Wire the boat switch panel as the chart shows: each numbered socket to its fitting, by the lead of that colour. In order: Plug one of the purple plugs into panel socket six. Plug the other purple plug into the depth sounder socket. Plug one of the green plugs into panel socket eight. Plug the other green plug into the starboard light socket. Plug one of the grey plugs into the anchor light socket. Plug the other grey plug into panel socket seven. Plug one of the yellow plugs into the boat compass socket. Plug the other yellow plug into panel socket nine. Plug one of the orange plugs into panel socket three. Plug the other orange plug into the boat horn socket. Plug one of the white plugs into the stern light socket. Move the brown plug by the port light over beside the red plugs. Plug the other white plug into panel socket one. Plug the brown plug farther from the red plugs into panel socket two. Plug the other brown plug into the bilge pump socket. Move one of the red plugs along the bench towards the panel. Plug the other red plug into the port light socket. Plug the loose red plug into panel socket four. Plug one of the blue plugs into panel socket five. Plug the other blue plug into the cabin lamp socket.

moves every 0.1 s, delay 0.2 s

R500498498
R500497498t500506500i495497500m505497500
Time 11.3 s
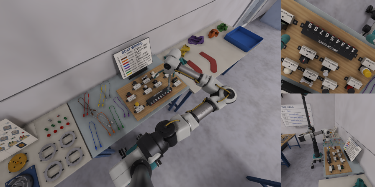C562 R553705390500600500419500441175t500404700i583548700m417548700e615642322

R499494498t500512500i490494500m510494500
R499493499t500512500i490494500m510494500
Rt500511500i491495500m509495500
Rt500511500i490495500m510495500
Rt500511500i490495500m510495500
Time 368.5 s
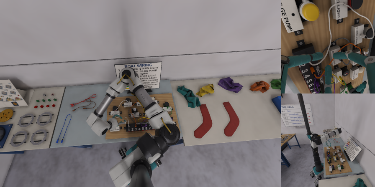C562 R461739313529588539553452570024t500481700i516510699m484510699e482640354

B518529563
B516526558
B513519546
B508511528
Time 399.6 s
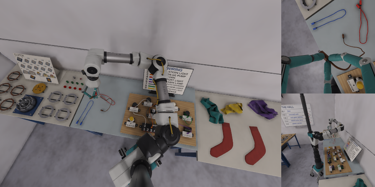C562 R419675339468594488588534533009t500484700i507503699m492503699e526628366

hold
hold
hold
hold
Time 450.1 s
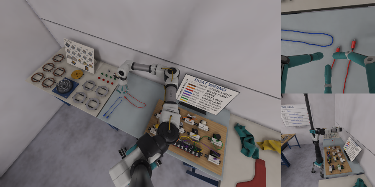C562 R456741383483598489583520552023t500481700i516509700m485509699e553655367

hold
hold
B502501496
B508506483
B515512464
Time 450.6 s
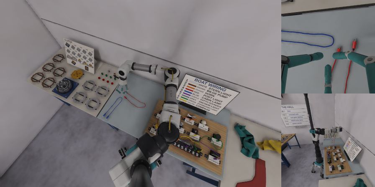C562 R455740383482598489583521551023t500481700i516509700m485509699e553655367

B522517448
B526519439
B527519437
B524517442
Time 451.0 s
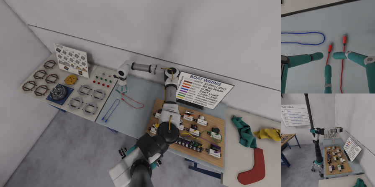C562 R454741382482598489583521551023t500481700i516509700m485509699e551655366

B519513455
B512508472
hold
hold
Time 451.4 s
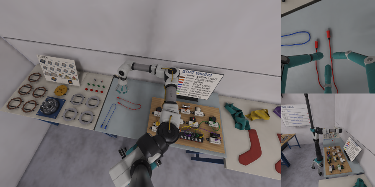C562 R456740383482598489583521551023t500481700i516509700m485509699e554655368

hold
hold
hold
hold
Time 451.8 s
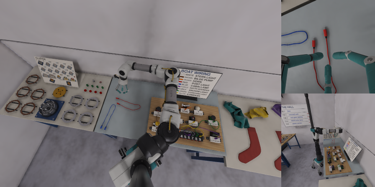C562 R456740383482598488583522551023t500481700i516509700m485509699e554655367

hold
hold
hold
R496499493499508502500
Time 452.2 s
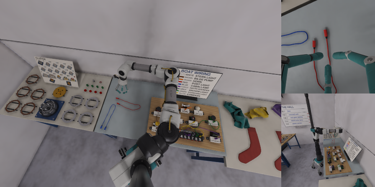C562 R455740383482598489583521551023t500481700i516509700m485509699e553655367

R493500488498515505500
R492504485497521507500
R493508486497522508500
R495513489497523508500
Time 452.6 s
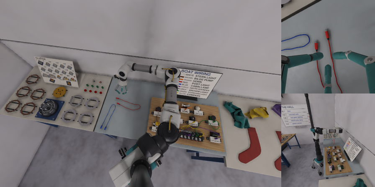C562 R454741381478597489587525542023t500481700i516509700m485509699e554656367

R496516492498523508500
R499519494499523508500
R499519495500523509500
R501520495500523509500
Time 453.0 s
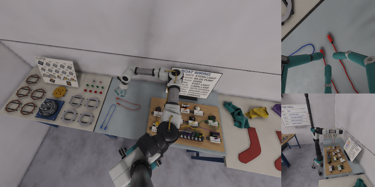C562 R451745378467594494593534517023t500481700i516509700m485509699e560659365

R500519495500523509500
R501520495501523508500
R500520495501522508500e509505496
R501521496501518506500
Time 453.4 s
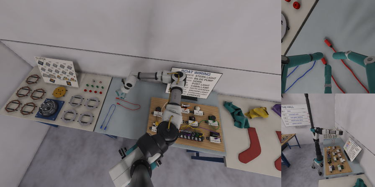C562 R451752378457590504590543491023t500481700i516509700m485509699e565662363

R500519497501513505500
R500513497
R500506498501503501500
R500501498
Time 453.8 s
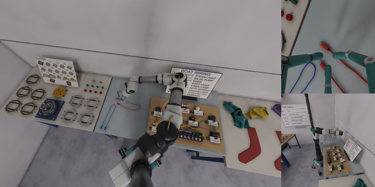C562 R450759378453587514583549474023t500481700i516509700m485509699e567663362

hold
hold
hold
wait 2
R500499499
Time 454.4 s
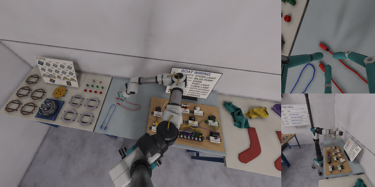C562 R450760378452587515582550474023t500481700i516509700m485509699e567664362

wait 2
R493509501502500507500
R485519504505500514500
R480529506507500519500
R480531505507500520500
R484530502505500515500
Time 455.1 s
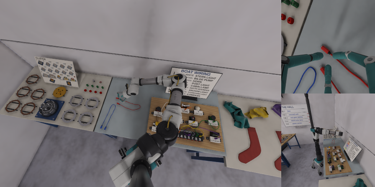C562 R447764379445582518578558475023t500481700i516509700m485509699e568666362

R490525500
R495516499501500503500
hold
Rm499502501
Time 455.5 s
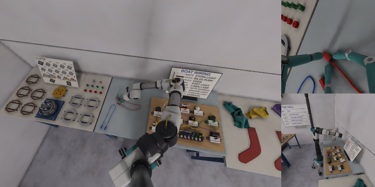C562 R441773381433571522567571478023t500481700i516509699m485509699e567676360

Ri501504501
Rm499504501
Ri501505501m498505501
Rt500506500i487496498m513496498
Rm514496498
Ri489497498m512496498
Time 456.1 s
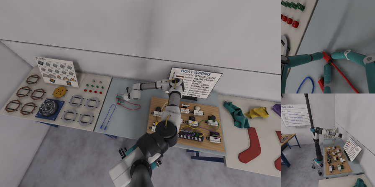C562 R441774381432570522567571479021t500481700i515506699m485506699e566677360

Ri496502500m504502500
Rt500502499
Rt500503498
hold
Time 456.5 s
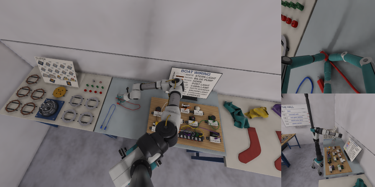C562 R441774381433571522567571478008t500486700i508503698m492503698e566677360

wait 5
R500499498
hold
R500497498
R500495498t500498501
R500490498
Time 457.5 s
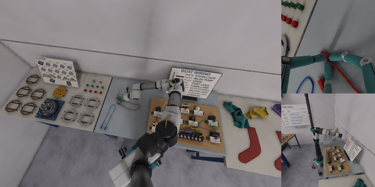C562 R441774381433571522567571478007t500488698i508504699m492504699e566677360

R500486498i493498498m506498498e502489502
R500488498i492497498m509497498e502490502
R499493498i490496498m510496498e501492502
R499497498i490497498m510497498e501499500
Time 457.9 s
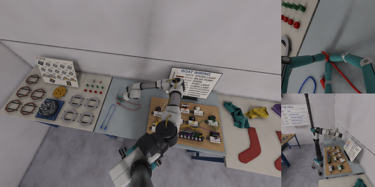C562 R441771381433571522567571478009t500487699i508505699m492505699e567676360

Re500499500
hold
hold
hold
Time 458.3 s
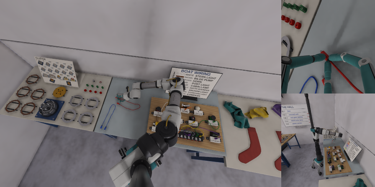C562 R441770381433571522567571478007t500487699i508504700m492504700e567674360

R499487498500499499500
R499473498499498497500
R498457499498496492500
R497448500496494486500
R496441500495492482500
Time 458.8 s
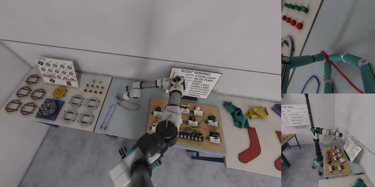C562 R441767381433572521568570479007t500487699i508504700m492504700e567672361

R496439499495491480500
R497438497495490479500
R498438496496490479500e472465510
R502439495496490479500
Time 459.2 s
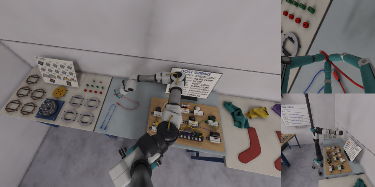C562 R441750381446583513581555482007t500487699i508504700m492504700e564661364

R508441492497491478500
R518448486498491478500
R527457480499491478500
R535474474499491478500
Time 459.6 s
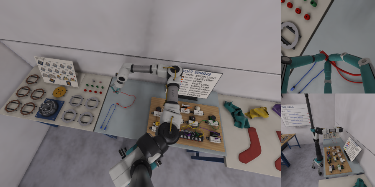C562 R443730379467594504594533490007t500487699i508504700m492504700e555648367

R540489471499491478500
R542504470500491478500
R543513470500491478500
R542518470501491478500e490495501
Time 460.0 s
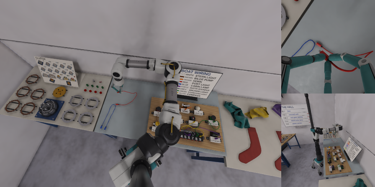C562 R456720372491600500600509500007t500487699i508504700m492504700e550640367

R542521470502491478500
R541522469503490478500
R541522469503491478500
R538521471503491479500
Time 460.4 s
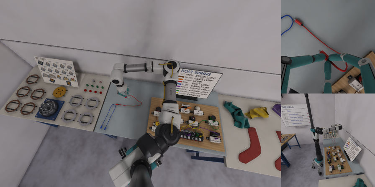C562 R472725363516599502598484510007t500487699i508504700m492504700e547639367

R534518474503493482500
R522512483502495488500
hold
R503501496
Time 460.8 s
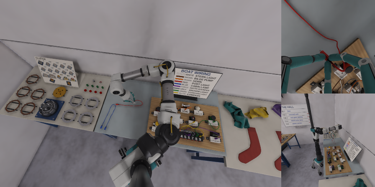C562 R487733354538592508590461519007t500487699i508504700m492504700e541640368

hold
hold
hold
hold
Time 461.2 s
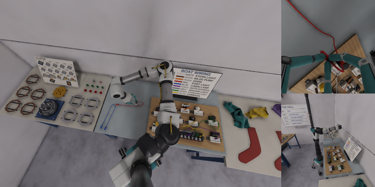C562 R490734352543590510587456521007t500487699i508504700m492504700e540641368

hold
hold
hold
hold
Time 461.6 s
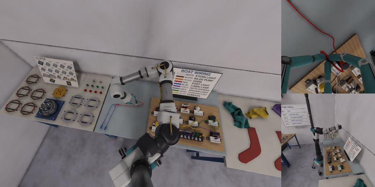C562 R490734352543590510587456521007t500487699i508504700m492504700e540641368

B496496500
B487487500
B476476499
B467466499
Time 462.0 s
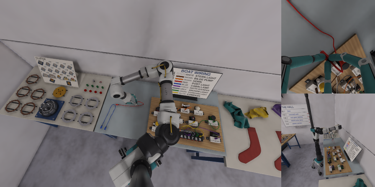C562 R491734352543590510587456521007t500487699i508504700m492504700e540641368

B461459499
B458457499
B459460499
B465466499
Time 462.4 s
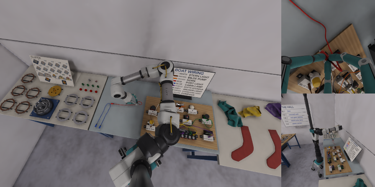C562 R493734353543590510587456521007t500487699i508504700m492504700e544641370

B474475499
B485486499
hold
hold
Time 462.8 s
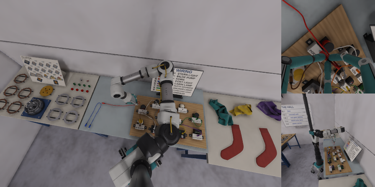C562 R489734352542590510588457521007t500487699i508504700m492504700e537641368

hold
hold
R504499500
hold
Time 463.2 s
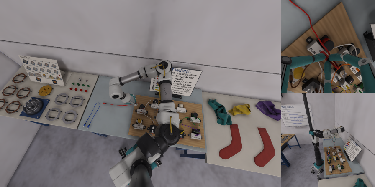C562 R489734351543590510587456521007t500487699i508504700m492504700e537641368

hold
hold
hold
hold
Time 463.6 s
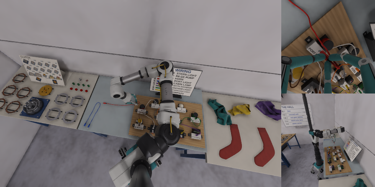C562 R490734352543590510587456521007t500487699i508504700m492504700e540641368

R508505491501498495500
R517512483503496491500
R525523477504493486500
R524530476505492484500
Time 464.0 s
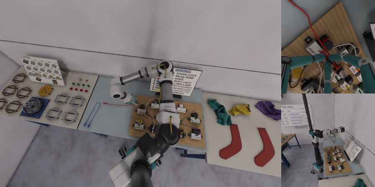C562 R491734352544589510587455521007t500487699i508504700m492504700e539641368

R519537480505492483500
R511539486505493484500
R504535492504494489500
R501527496503496493500
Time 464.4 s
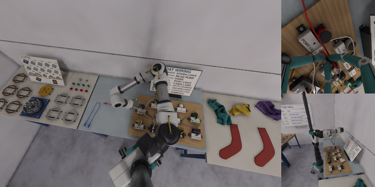C562 R499743345557580519576440525007t500487699i508504700m492503700e528647369

R501516498
hold
hold
hold
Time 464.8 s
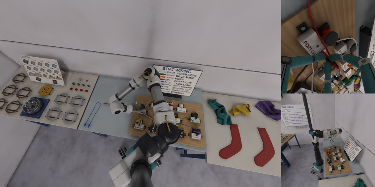C562 R502753344565572525567431527007t500487699i508504700m492503700e518656368

hold
R499503500
R499507500
R500509500
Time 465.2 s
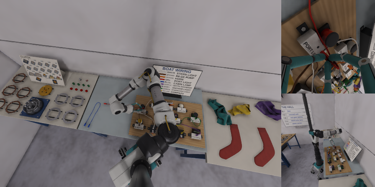C562 R502754344564572525567431527007t500487699i508504700m492504700e518656368

R500508499
R500506499
R500505499
R499505499
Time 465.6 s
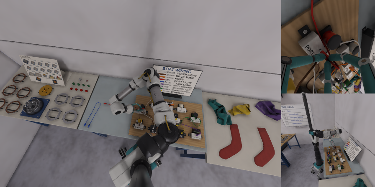C562 R502757345564572525567431527007t500487699i508504700m492504700e518658368

R499505499
R499505499
hold
Ri490495497m510495497
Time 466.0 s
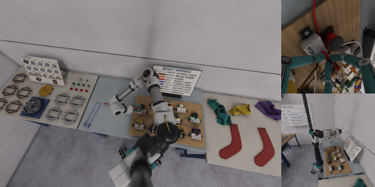C562 R501759345565572525567431527009t500487699i507506700m492505700e517659368

hold
hold
R499503498
R499506498
R498509498
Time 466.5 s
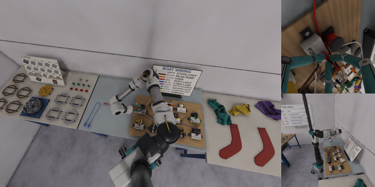C562 R501759345565572525567431527009t500487699i507506700m492506700e517659368

R498512498500500500500
R498514498
R498514498e494507498
R498511498
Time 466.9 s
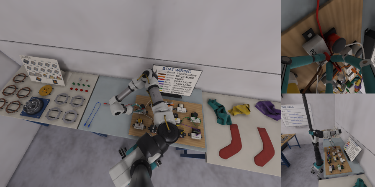C562 R501761345565572525567430526011t500487699i507509701m492508701e516660368

hold
hold
hold
R505500501i495493498m505493498
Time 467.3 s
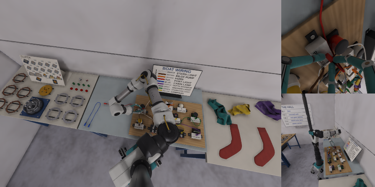C562 R500762345566571526566429526018t500487699i508515701m493514701e514661368

R507494501i500500501m501500500
R507493501t500499500i501501500m499501500
R505495500t500498500i501503500m499503500
Rt500497500i502503499m498503500
Rt500494500i507501499m493502499
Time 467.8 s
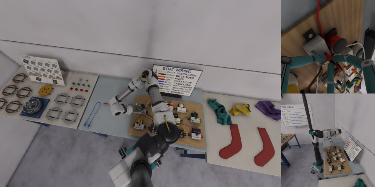C562 R502761345565572525567430527017t500486699i509513702m492512701e516660368

Rt500496500i506498499m493498499
R499498498t500499500i505495499m494496499
R497495497m498495499
R493491496i500497499
